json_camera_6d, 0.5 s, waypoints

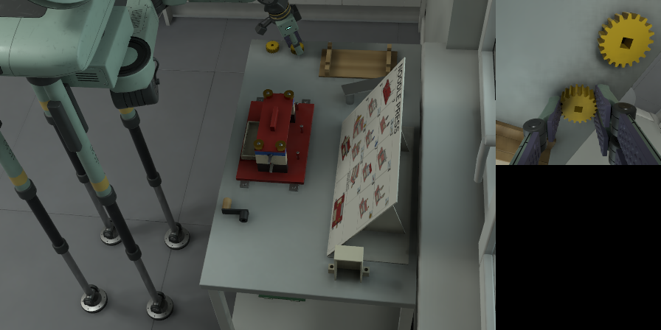R 143 -357 2166, 35 49 80, -31 -75 59, 34. Base. Camera 1560, -11 -59 -80
{"arm": {"position": [0.143, -0.357, 2.166], "rotation": [-0.887, 0.449, 0.108, -0.306, -0.746, 0.592], "gripper": 0.034}, "base": [0.000, 0.000, 0.000]}

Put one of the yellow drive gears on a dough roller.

{"arm": {"position": [0.140, -0.375, 2.141], "rotation": [-0.887, 0.450, 0.108, -0.306, -0.746, 0.591], "gripper": 0.025}, "base": [0.000, 0.000, 0.000]}
